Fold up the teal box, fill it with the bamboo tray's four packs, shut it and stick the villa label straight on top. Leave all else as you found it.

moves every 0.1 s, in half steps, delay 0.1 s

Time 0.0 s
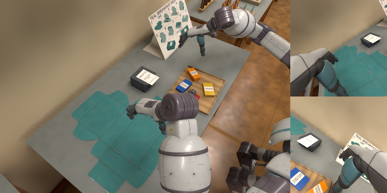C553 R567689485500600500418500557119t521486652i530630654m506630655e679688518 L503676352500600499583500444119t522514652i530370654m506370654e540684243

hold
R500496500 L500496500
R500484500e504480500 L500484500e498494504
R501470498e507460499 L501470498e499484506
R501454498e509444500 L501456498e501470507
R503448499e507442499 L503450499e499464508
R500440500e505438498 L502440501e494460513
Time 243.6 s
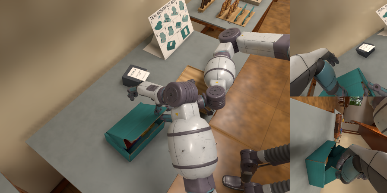C553 R521702385420542543448489415009t520545651i529573653m505575654e622678489 L500679376486598510580517443099t521502653i530382655m506382654e557680257

R529492539474482475500t501491501i501507501
R526494546473486473500t500496501i501501501m500502500
R514498552475496472500t500497501i500500501m500501501e549432548
R502504555480508472500i500501500m500501500e531444533 Lt501501500
R487510555488522473500t500498500
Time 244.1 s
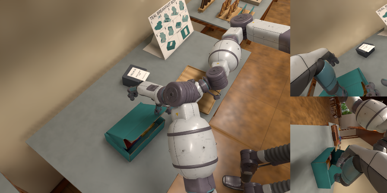C553 R529701392427564522456480413026t521535653i530581655m505582654e636663502 L500678376486598510580517443099t521502653i530382655m506382654e557680257

R476514551493530475500
R468516549498532475500t500499500i500501500m500501500
R460516552496530474500t500499500m500501500
R447514557493524471500
R432516562490516467500i500501500
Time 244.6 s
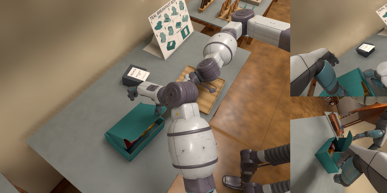C553 R524705406449580531433486427029t521533653i530583654m505583654e633658503 L500678376486599509580517443100t522502653i530382655m506382654e557680257

R418512563487504466500
R412510558482494466500e458460491
R410508552479490469500 Lt499500500
R412508542477490468500
R420516524477492468500
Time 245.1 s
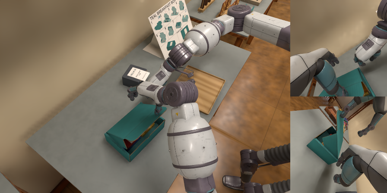C553 R507708420473593523428497430030t521533653i530584654m505583654e623650500 L500678376486599509580517443100t522502653i530382655m506382654e557680257

R426520505476492470500
R437528485476494470500
R442530473474496469500
R445532461474498469500
R447534455475498472500e422528423
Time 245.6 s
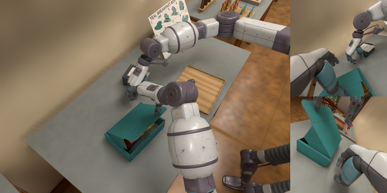C553 R490713422499600501433500426031t521533653i530584654m505583654e605654488 L500679376486599509580517443099t521502653i530382655m506382654e557680257

R452534455477498473500e427524418
R458530462480498476500
R474518475487498485500
hold
R500500500
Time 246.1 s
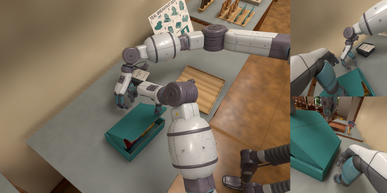C553 R478721410524595480435500424031t521533653i530584654m505583654e588660469 L500679376486599509580517443099t521502653i530382655m506382654e557680257

hold
hold
hold
hold
R498500499
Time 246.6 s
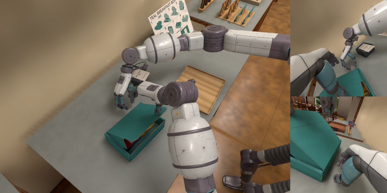C553 R478721410523595480435500424031t521533653i530584654m505583654e588661469 L500678376486598510580517443099t521502653i530382655m506382654e557680257

R498500499
hold
hold
R518506493500502500500 L500512496502512501500
R537510485500504500500 L502526490502522501500
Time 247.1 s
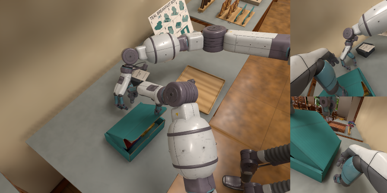C553 R478722410523595480435500424031t521533653i530584654m505583654e588661468 L500679376486599510580517443099t521502653i530382655m506382654e557680257

R533508488 L511542481501518498500
R513500495500502500500 L521550476t501500500
L526560476500502500500
R499502497 L524562475
L521562481t500502500
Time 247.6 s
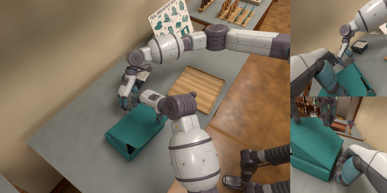C553 R483723408523595480433500426031t521533653i530584654m505583654e592662473 L504689372487599511574517435098t522501653i530382655m506382654e563685249

L521562483
L518560488t499502500
L514556489t499502499
L508554491e524518480
L508554491502500501500e524516480
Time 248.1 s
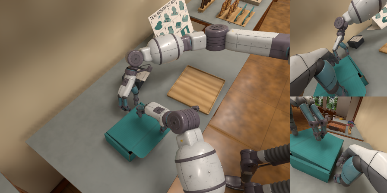C553 R483723408523595479433500426031t521533653i530584654m505583654e592662472 L508703368487598511573517434099t522502653i530382655m506382654e571692243

L508550492505500504500
L507546494508500508500
L502538496514500517500
L497532503522500525500
L486528511522500525500t500498501
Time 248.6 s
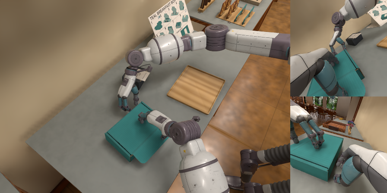C553 R483723408523595479433500425031t521533653i530584654m505583654e592662472 L510714367484598515573522435102t521505652i530382655m506382654e579697237

L479524517519500521500t500498501
L491506505509500510500t500498501
L512488488498500499500t500497501
L522466479494500493500
L526458476492500492500
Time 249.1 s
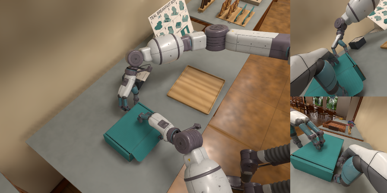C553 R483723408523595479433500426031t521533653i530584654m505583654e592662473 L508716368472593525569538438100t521503653i530382655m506382654e586703235

L526454476492500492500t500499500
L521454481492500492500e478464486
L513470490t500501500
hold
hold
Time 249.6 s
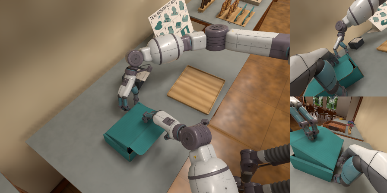C553 R483723408523595479433500425031t521533653i530584654m505583654e592662472 L514707363477595520571530437098t521501654i530382655m506382654e582695231

L500500500i500501500
hold
hold
R494498499500496500500
R487496499500494500500 L499500502499500497500
L486502511493498491500i499501500
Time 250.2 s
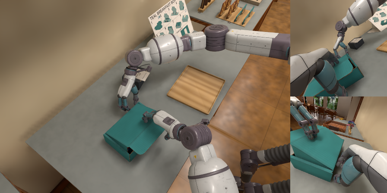C553 R483723408523595480434500425031t521533653i530584654m505583654e592662472 L514706363477595520571530436100t521502654i530382655m506382654e581695231

R496500500500498500500 L475504522489496486500
L472506525493496495500
L477512523506496507500
L479512517514498517500
R501498498 L478508516517500521500t500497500i501502500m500501500
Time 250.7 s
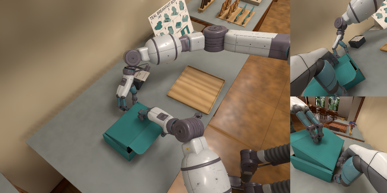C553 R481723408524595480436500424031t521533653i529584654m505583654e590662470 L509708367479596518574527438102t521505653i529382655m506382654e577696238

L474506519511500514500t500492501i501504500m500502500
L469504526t500487502i500506501m500503500
L466502529498500499500t501490502i500503501m500502500
L465506531492500492500t501492502i500501501m500500501
L463512530487500485500t501494501i500501500m500499500
